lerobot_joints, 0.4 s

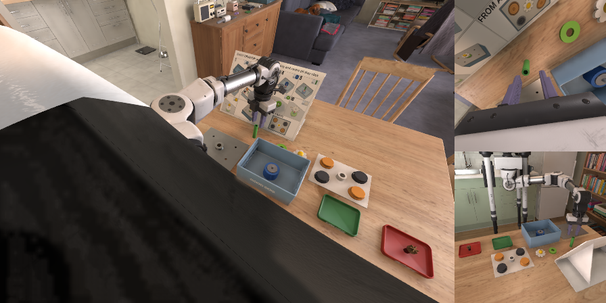R joints -71 99 94 82 -100 -87 7, 748 291 105, 0 -1 -100, -31 -95 1, 37. Torso joints 554. Base. Camera 230 47 590, 49 39 -78, 62 -78 0
{"j1.pos": -71.1, "j2.pos": 99.3, "j3.pos": 94.1, "j4.pos": 82.4, "j5.pos": -100.3, "j6.pos": -87.1, "j7.pos": 7.1, "grip.pos": 34, "t1.pos": 554.2, "forward.pos": 0.0, "left.pos": 0.0, "turn_left.pos": 0.0}

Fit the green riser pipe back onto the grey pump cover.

{"j1.pos": -70.3, "j2.pos": 98.3, "j3.pos": 94.8, "j4.pos": 80.5, "j5.pos": -98.9, "j6.pos": -86.4, "j7.pos": 8.3, "grip.pos": 34, "t1.pos": 554.0, "forward.pos": 0.0, "left.pos": 0.0, "turn_left.pos": 0.0}
